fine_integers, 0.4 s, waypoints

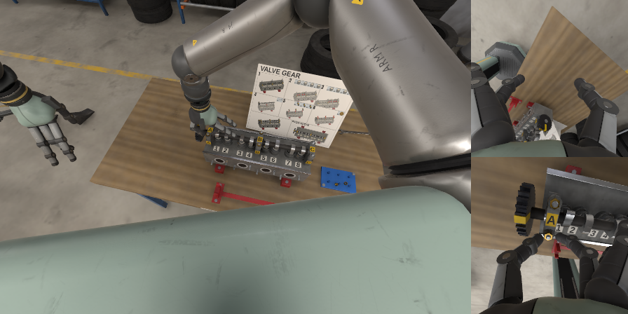R 514 47 203, 0 -1 -100, -9 -100 1, 19, tips 0 -19 145, 23 102 129, 0 18 147, -23 100 132. L 490 453 315, 0 1 -100, 99 16 0, 83, tips 0 52 145, 23 -102 130, 0 -49 146, -23 -102 129. Base. Camera 118 -5 779, 44 -6 -90, -13 -99 0
51411,4651,20295,31289,-1482,-14,1933,0,-1939,14490,2303,10193,12945,0,1764,14667,-2303,9986,13163,49020,45271,31473,-20310,-23890,-36,8338,0,5177,14498,2303,-10227,12955,0,-4931,14644,-2303,-10215,12909,0,0,0

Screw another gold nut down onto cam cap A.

51377,4631,19979,30951,5214,14,755,0,-1304,14489,2303,10223,12919,0,1110,14671,-2303,10353,12795,49027,45285,31473,-20167,-24004,-75,8394,0,5161,14502,2303,-10180,12978,0,-4892,14643,-2303,-10155,12996,3,-5,-1
